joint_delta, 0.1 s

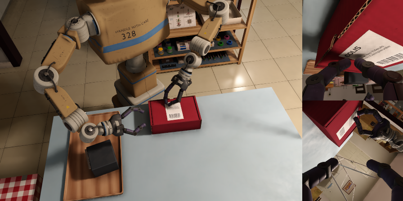R joints 84 56 -114 73 2 63 33, 468 -247 172, 11 95 -28, -53 30 80, 45, tips 0 -31 146, 0 30 146. L joints 89 12 -108 89 -30 4 -8, 412 -63 91, 6 -67 -74, 100 9 0, 4, tips 0 11 146, 0 -10 147. Torso joints 493. Base. Camera 1058 -534 1054, -56 33 -76, 57 82 -7

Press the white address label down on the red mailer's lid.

R499499501498501502500501t500500500i500500500 L492498497494503500494501t500500500i500500500 B500500500
